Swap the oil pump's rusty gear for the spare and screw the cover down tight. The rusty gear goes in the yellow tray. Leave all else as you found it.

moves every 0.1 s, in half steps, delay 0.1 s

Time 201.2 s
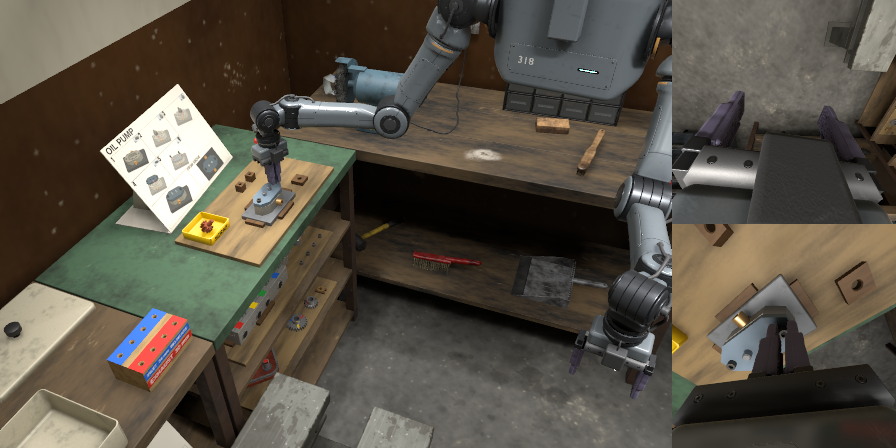C539 R443741600500600500583500556011e530686593 L614723406500600500414500551094e652682485

R500504498500618500500
R500504498500618500500
R499504498500618500500
R499504498500618500500
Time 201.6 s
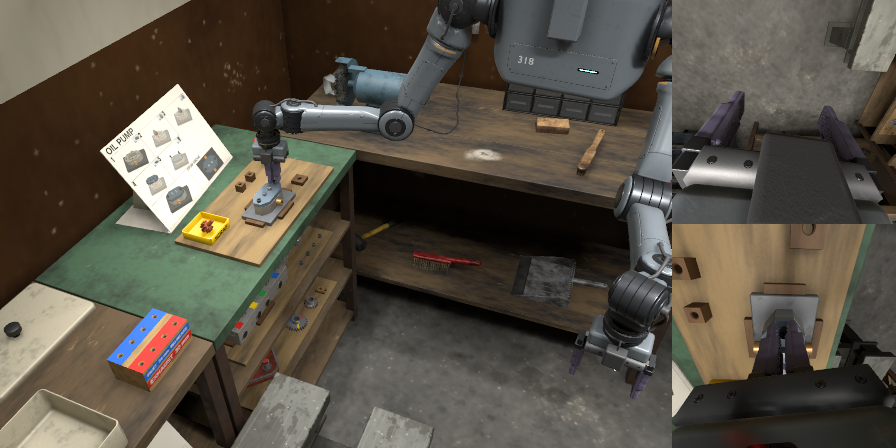C539 R443741600500600500595500470011e533688592 L614723406500600500414500551094e652682485

R499504498500618500500
R499504498500618500500
R499504498500618500500
R499504498500618500500
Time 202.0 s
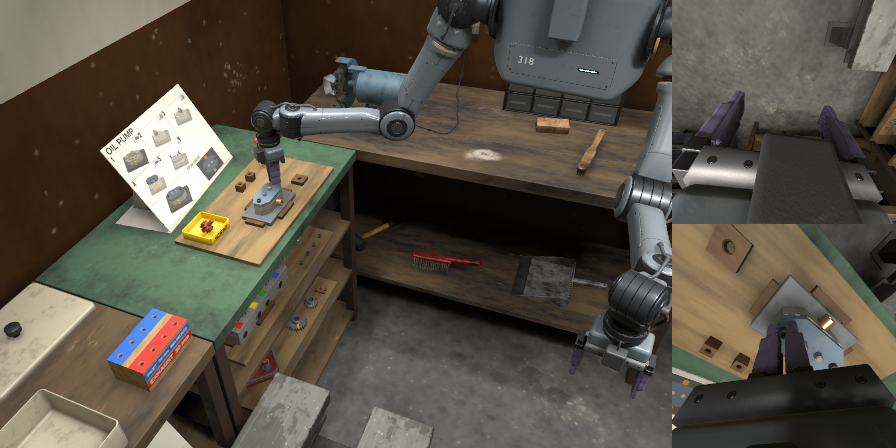C539 R443741600500600500536500407011e533687592 L614723406500600500414500551094e652682485

R499504498502620500500e483490496
R498504500502618500500
R498504500500616502500
R498504500500618502500
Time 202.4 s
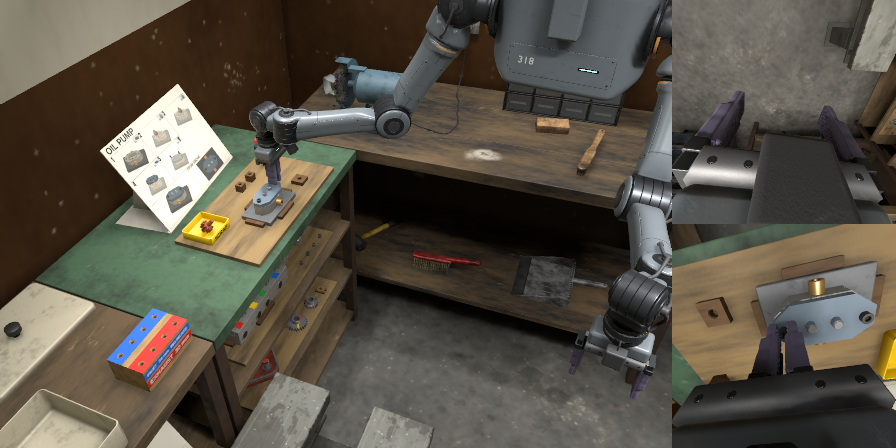C539 R443741600501600500450500414011e530686592 L614723406500600500414500551094e652682485

R498504500500618500500
R498504500500618500500
R498504500501618502500
R500504500501618502500e484490488
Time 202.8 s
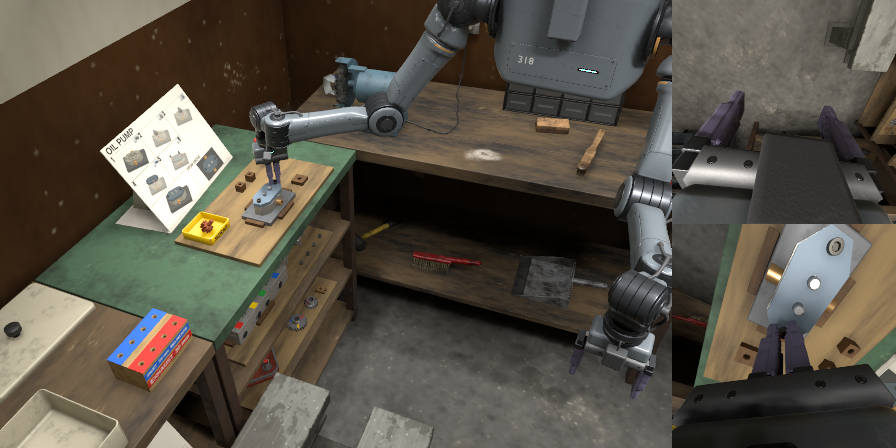C539 R443741600500600500401500486011e524682590 L614723406500600500414500551094e652682485

R500504500500618500500e495498495
R500504500500618500500e501500496
R500504500500618500500e501500496
R500504500500618500500e503502497
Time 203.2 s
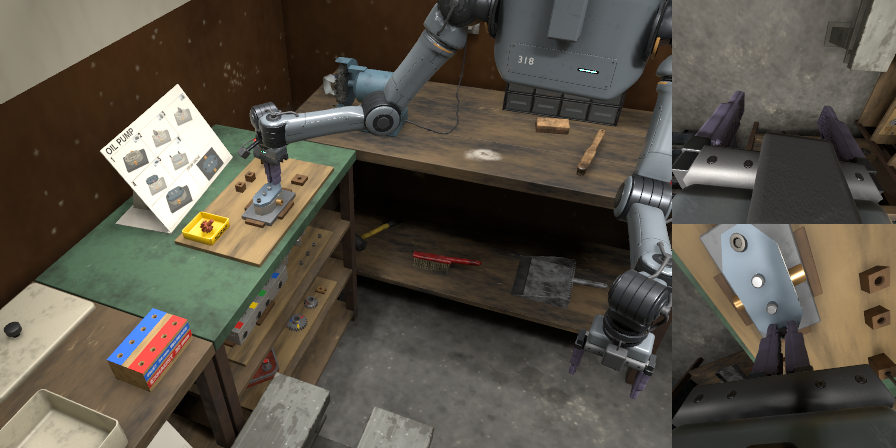C539 R443741600500600500427500568011e522681588 L614723406500600500414500551094e652682485

R500504500502618500500e501502496
R500504500502618500500e501502496
R500504498500618500500e499500496
R500504498500618502500e498498491
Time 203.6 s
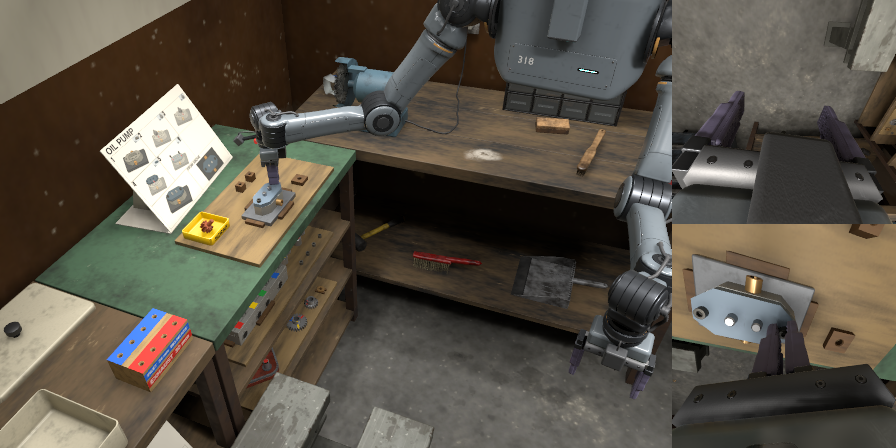C539 R443741600500600500508500600011e522681588 L614723406500600500414500551094e652682485

R500504498500616500500e489492487
R500504498500598500500e487490486
R500504498500576500510
R500504498500544500500
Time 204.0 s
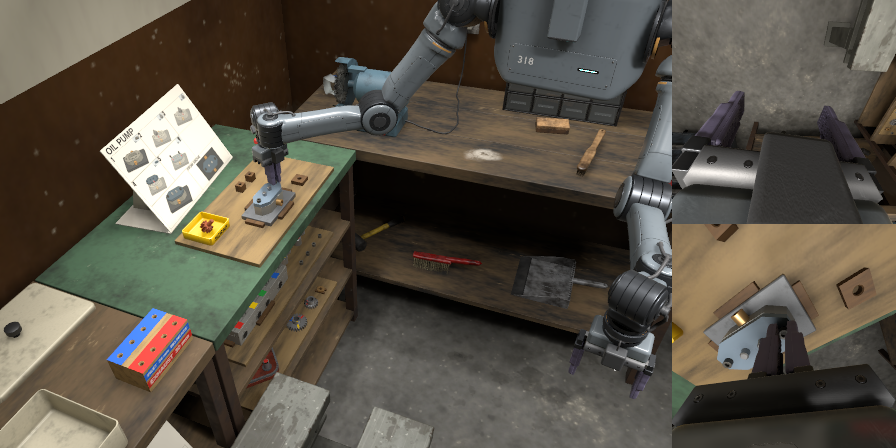C539 R443741600500600500576500565011e520680587 L614723406500600500414500551094e652682485

R500504498500516500500
hold
hold
hold
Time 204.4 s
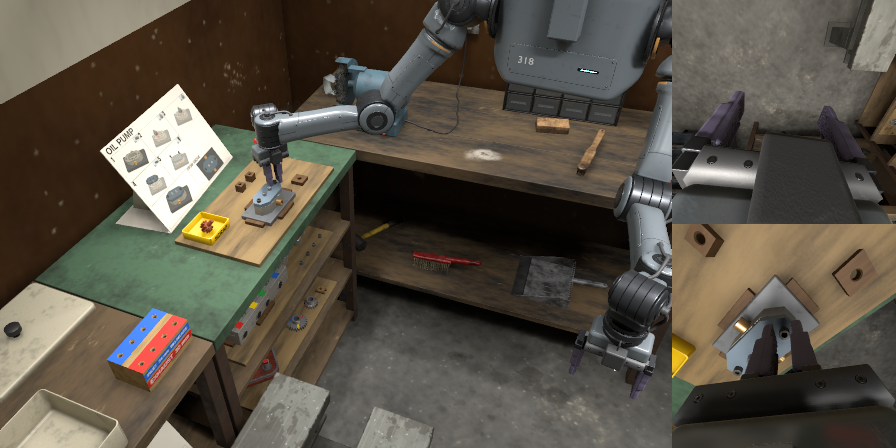C539 R443742600500600500584500554021e518678585 L614723406500600500414500551094e652682485

hold
hold
hold
R500500500500470500500
R500500500500436500500
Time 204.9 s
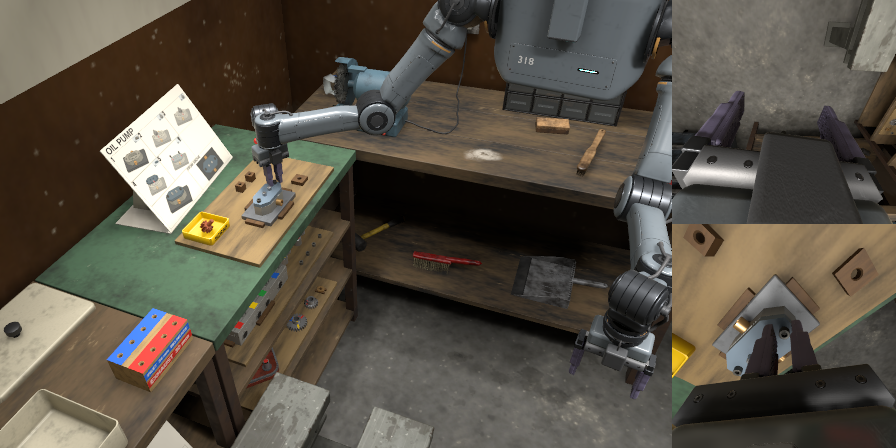C539 R443741600500600500582500557021e518678585 L614723406500600500414500551094e652682485

R502500500500410500500
R500500500500394500500e536526521
R500500500500386502500
R502500500500384502500
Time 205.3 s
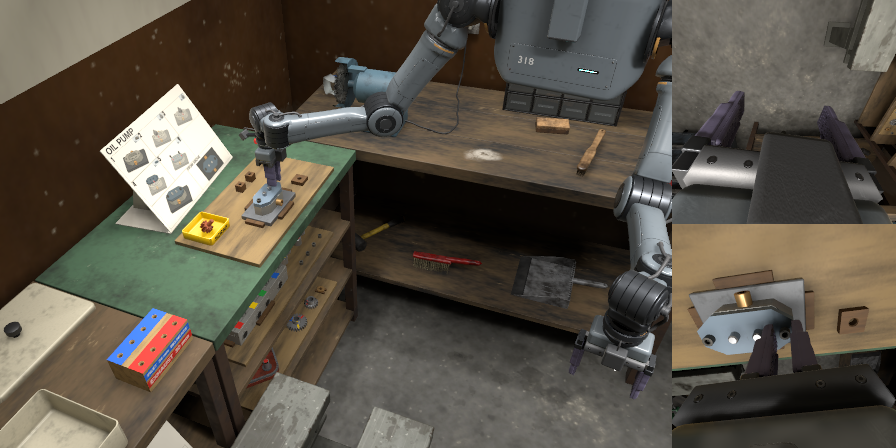C539 R443741600500600501524499597021e524682589 L614723406500600500414500551094e652682485

R500500500500384500500
R498500500498386500500
R498500500498386500500
R500500500500384500500
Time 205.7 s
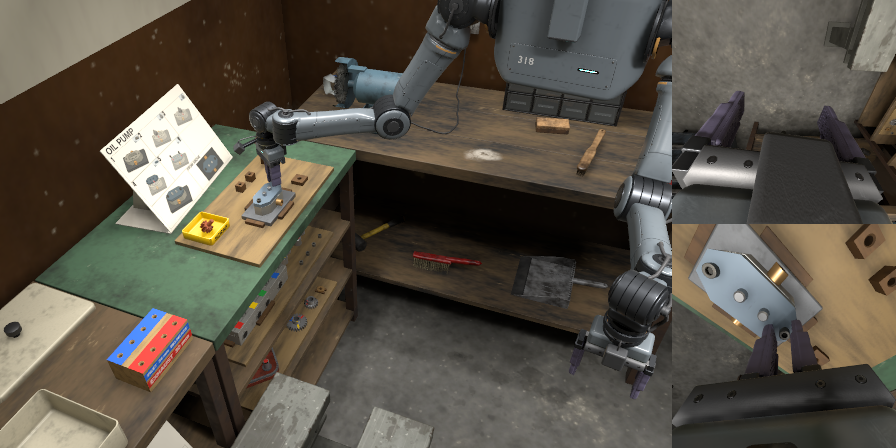C539 R443741600500600500439500579021e529686591 L614723406500600500414500551094e652682485

R502500500500384502500
R500500500498384501500
R500502500500384500500
R500500500500384500500
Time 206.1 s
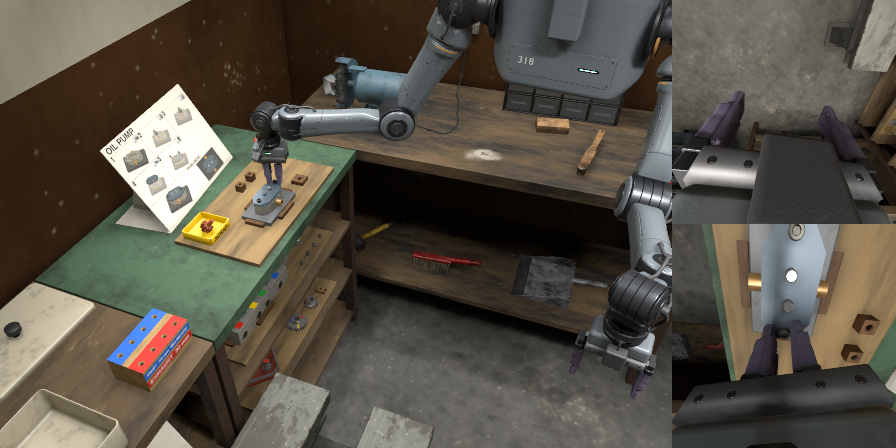C539 R443741600500600500400500501021e533687592 L614723406500600500414500551094e652682485

R500500500500386500500
R500500500500386500500
R500500500500384500500
R500500500500384500500
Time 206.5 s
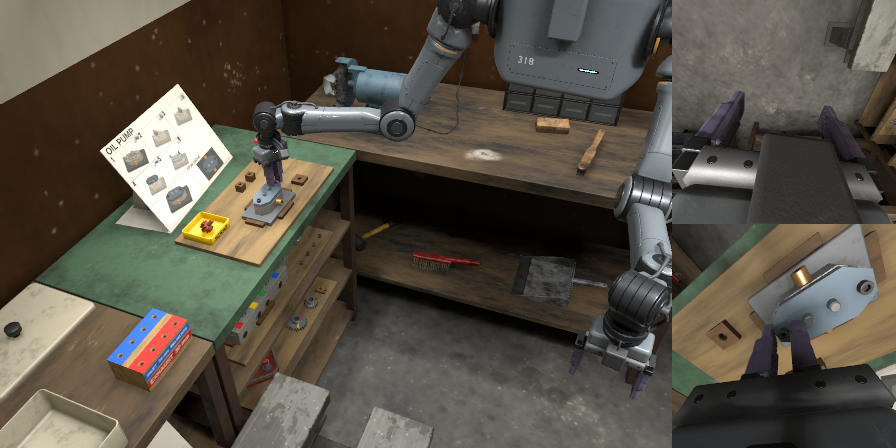C539 R443741600500600501437500423021e534688592 L614723406500600500414500551094e652682485

R498500500500384500500
R498500500500386498500
R500498500500386498500e476488506
R500500500498384500500
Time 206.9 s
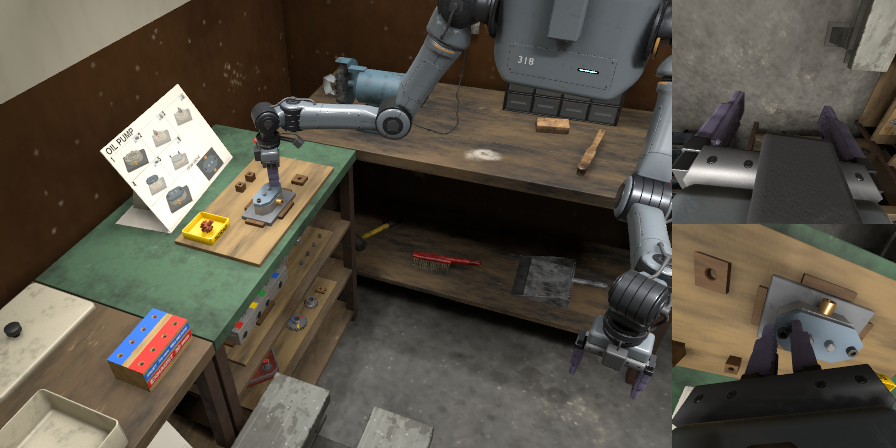C539 R443742599500600501521501402021e532687593 L614723406500600500414500551094e652682485

R500500502498384500500
R500500500500384498500
R500500500500384500500
R500500500500386500500
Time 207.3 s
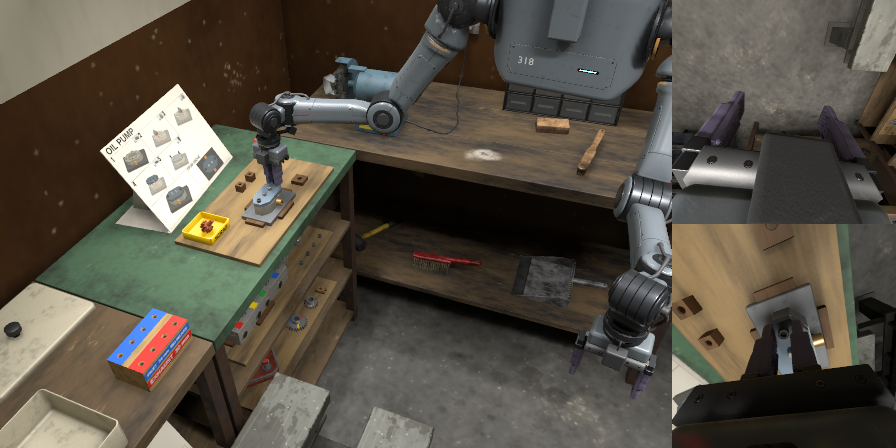C539 R443742600500600500590500456021e526684595 L614723406500600500414500551094e652682485

R500500500500386498500e484486513
R500498500500384498500e493494504
R500500498498384500500e500500500
R500500500498384500500e500502500
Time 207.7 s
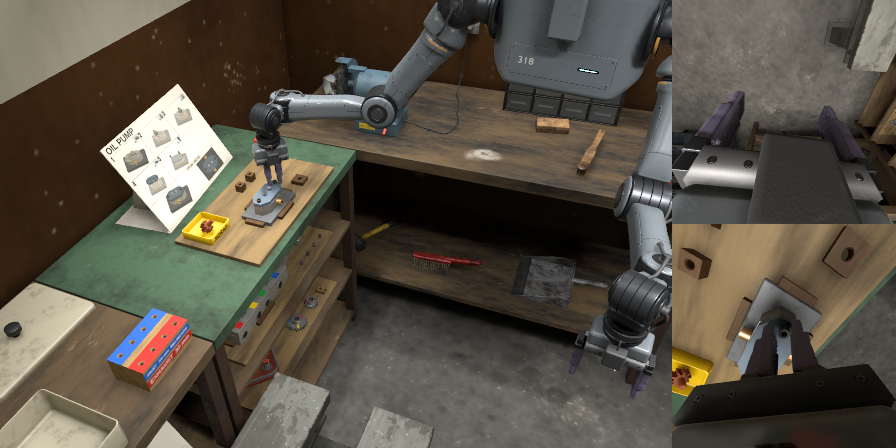C539 R443741599500600500591500542021e523681598 L613723406500600500414500551094e652682485

R500500500500384500500e500502500
R500500502500384500500e502500500
R500500500500384500500e502500500
R500500500500384500500e500500502
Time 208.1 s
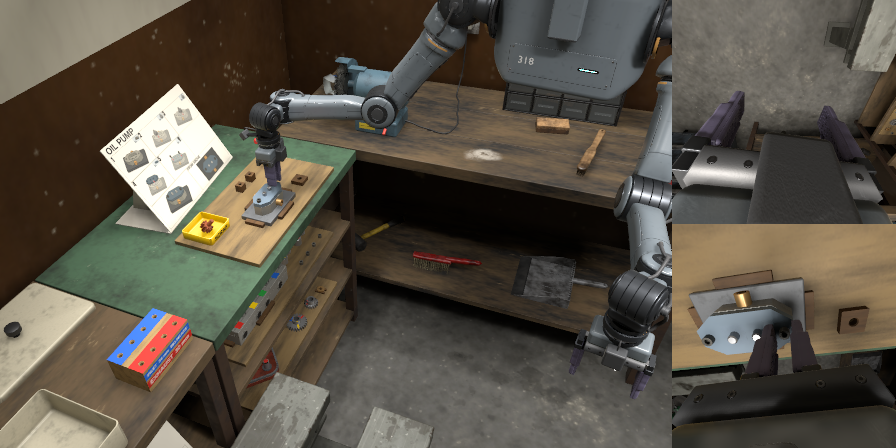C539 R443741600500600500524500597021e523681598 L614723406500600500414500551094e652682485

R500500500500384500500e494496507
R500500500500388500480e489492512
R500500500500402500500
R500500500500426500500
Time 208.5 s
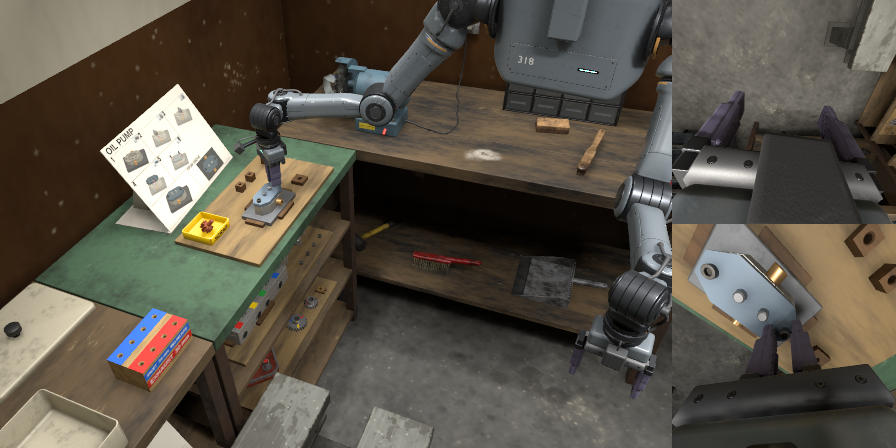C539 R443742599500600500441500581021e521680599 L614723406500600500414500551094e652682485

R500500502500458500500e493492511
hold
hold
hold
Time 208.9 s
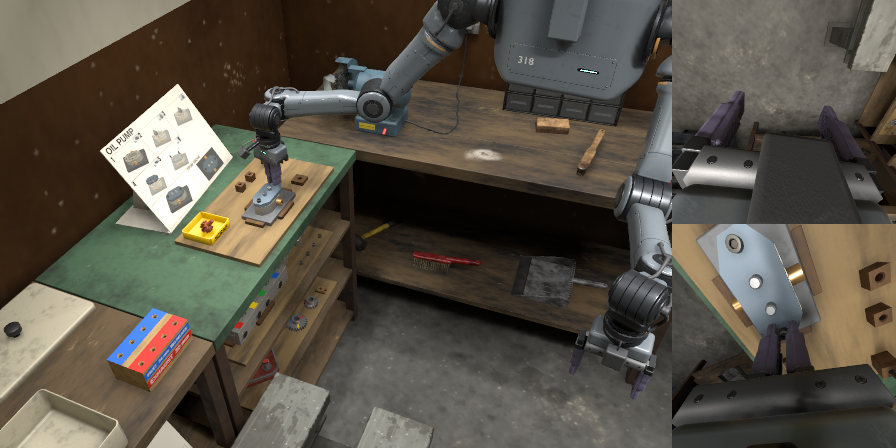C539 R443742600500600500422500562012e520678602 L614723406500600500414500551094e652682485

hold
hold
R500500500500530500500
R500500500500564500500
R500500500500590500500
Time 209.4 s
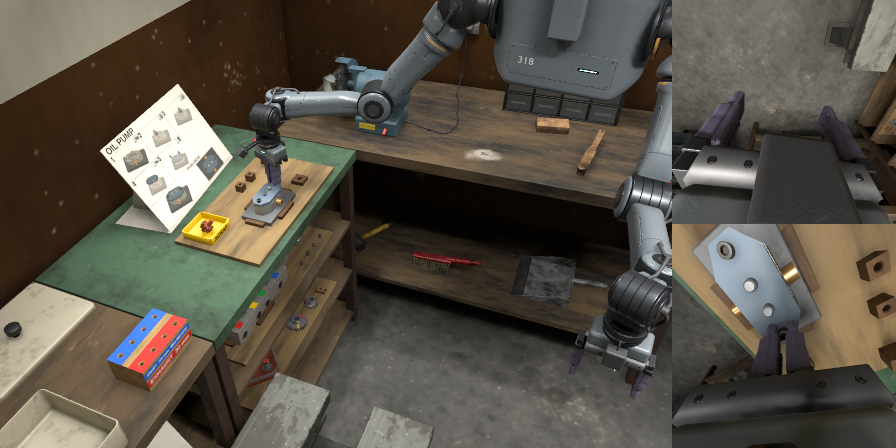C539 R443742600500600500433500575012e520679601 L614723406500600500414500551094e652682485

R500500500500608500500
R500500498500616502500
R500500498500616502500
R500500498500616500500
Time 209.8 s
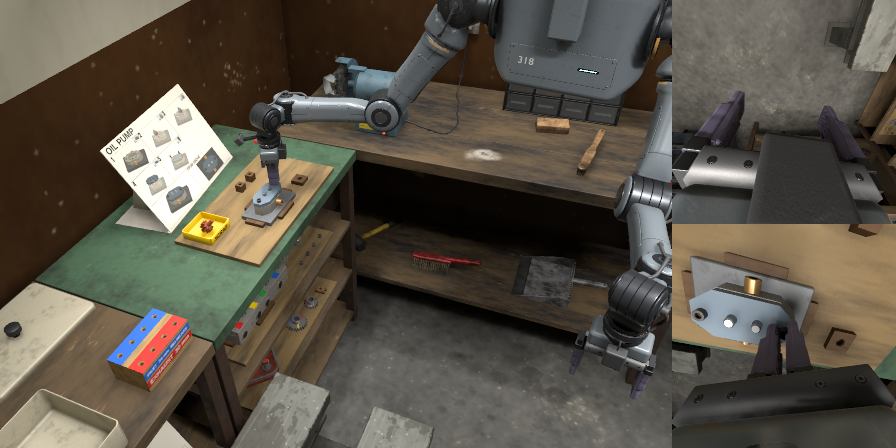C539 R443742600500600500509500600012e525683596 L614723406500600500414500551094e652682485

R500500498500616500500
R500500498500616500500
R500500498498618500500
R500500498500618502500
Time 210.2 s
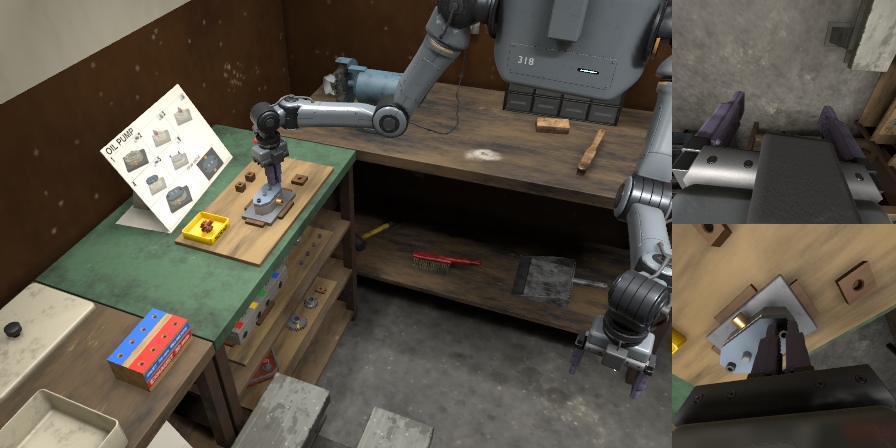C539 R443742600500600500583500555012e530686593 L614723406500600500414500551094e652682485

R500500498500616500500
R500500498500616500500
R499500498500616500500
R499500498500616502500
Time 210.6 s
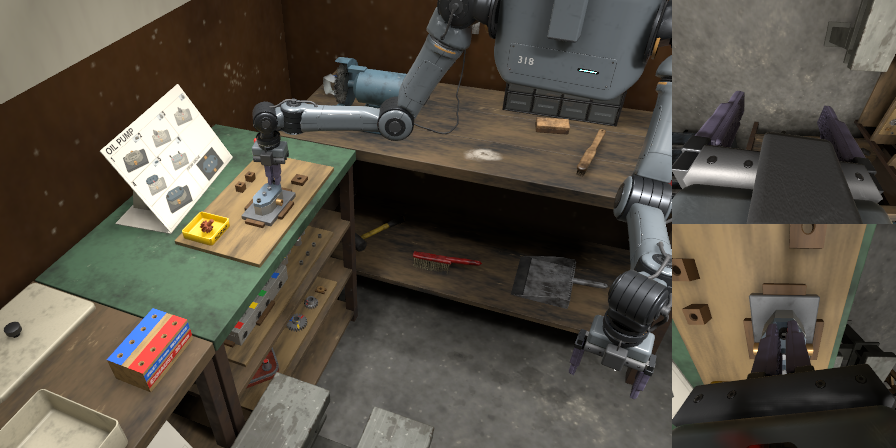C539 R443742600500600501595500469012e533688592 L614723406500600500414500551094e652682485

R499500498500618502500
R499500498500618500500
R499500498500616500500
R499500498500616502500
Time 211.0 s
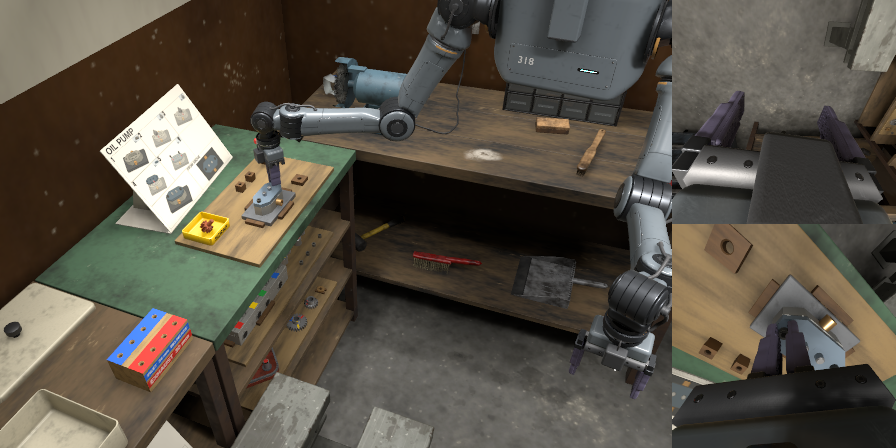C539 R443742600500600501535500406012e533688592 L614723406500600500414500551094e652682485

R499500498500616502500
R498500500500618502500e479488495
R498500500500618500500
R499500498500618500500
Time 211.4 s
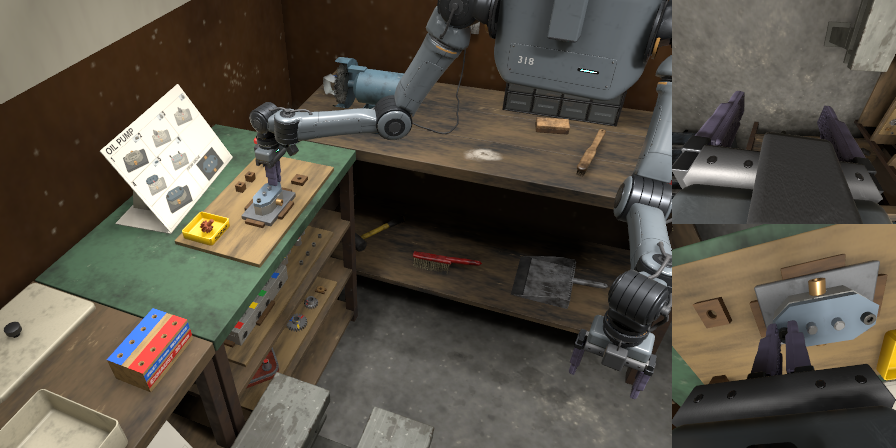C539 R443742600500600501449501414012e530686592 L614723406500600500414500551094e652682485

R498500500500616502500
R498500500500616502500
R498500500500618502500
R500500500500618500500e481486487
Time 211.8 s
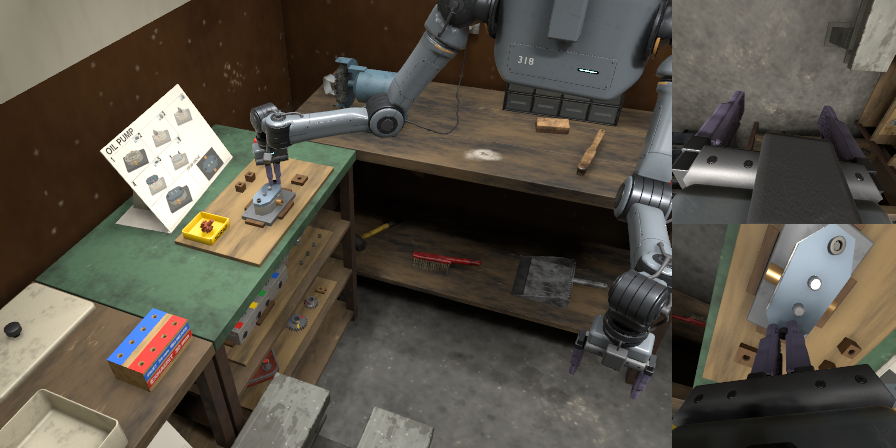C539 R443742600500600500401500486012e525683589 L614723406500600500414500551094e652682485

R500500500500616500500e491494494
R500500500500616502500e499500498
R500500500500616500500e499500498
R500500500500618500500e502500500
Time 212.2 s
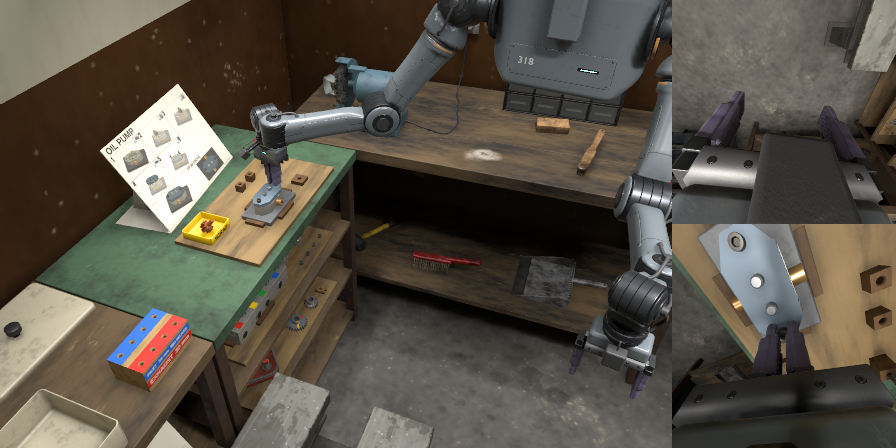C539 R443742600500600500427500569012e522681588 L614723406500600500414500551094e652682485

R500500500500618500500e500500500
R500500498500616500500e500502500
R500500498500616500500e498500500
R500500498500616500500e495496495
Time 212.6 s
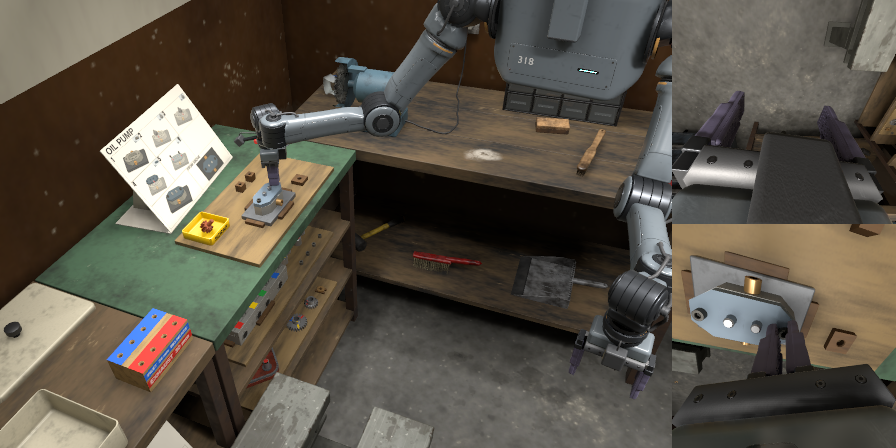C539 R443742600500600500509500600012e522681588 L614723406500600500414500551094e652682485

R500500498500612500500e486488488
R500500498500596500500e483486485
R500500498500574500510e488490489
R500500498500544500508
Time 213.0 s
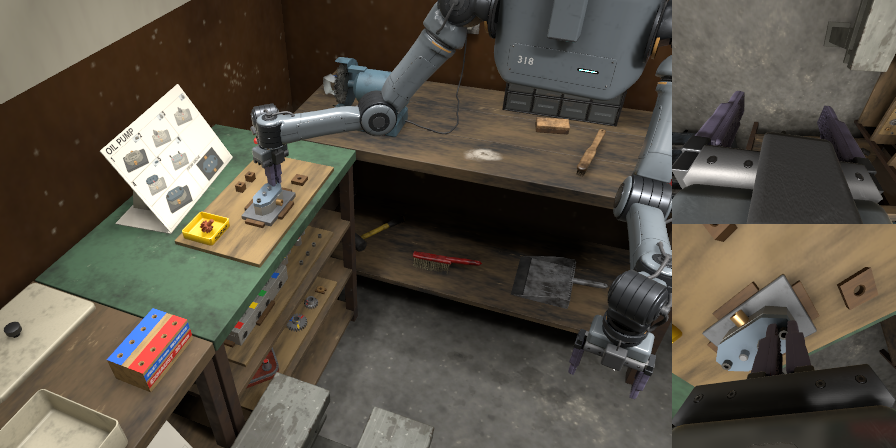C539 R443742600500600500577500564012e520679585 L613723406500600500414500551094e652682485

hold
hold
hold
hold
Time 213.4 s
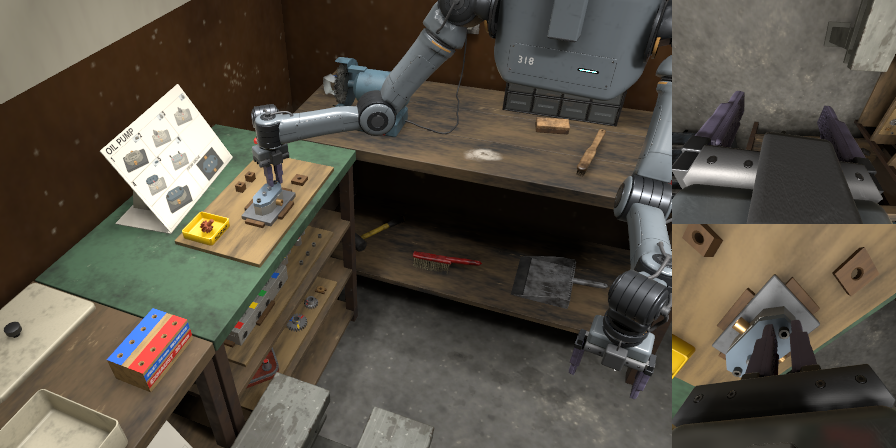C539 R443742599500600500584500554020e519678584 L614723406500600500414500551094e652682485

hold
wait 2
R500500500500470500500
R500500502500438500500
R500502502500412500500
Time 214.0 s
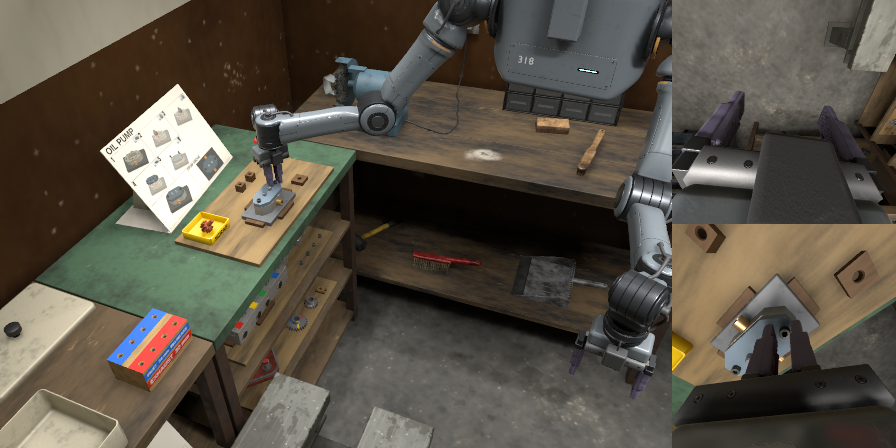C539 R443742599500600500578500562020e519679585 L613723406500600500414500551094e652682485

R500500500500392500500
R500500498500386500500e536524521
R502500500498384500500
R502500500498384500500
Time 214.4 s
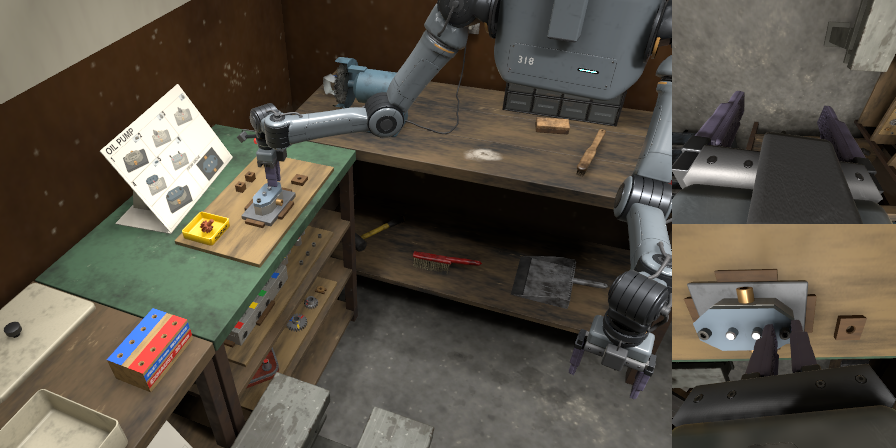C539 R443742599500600501513499599020e525683590 L614723406500600500414500551094e652682485

R500500500500384502500
R498500500500386502500
R500502500500386500500
R500500500500384500500
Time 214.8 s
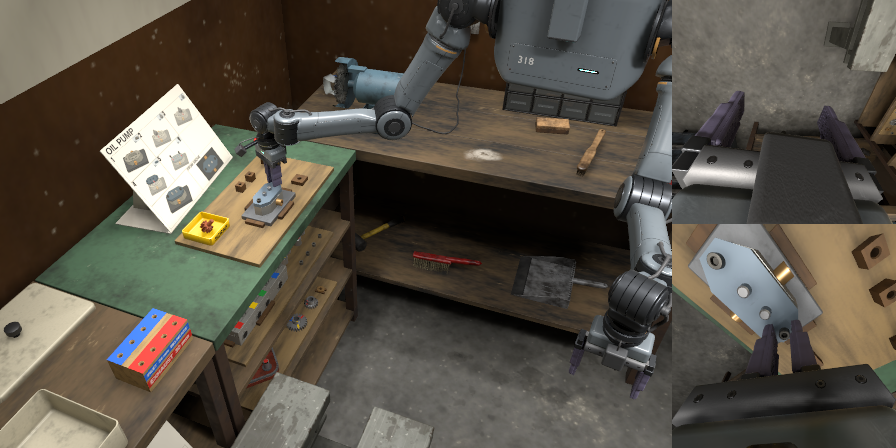C539 R443742600500600500430500572020e530686591 L614723406500600500414500551094e652682485

R500498500498384500500
R500500500498384500500
R500500500500386500500
R500500500500386500500
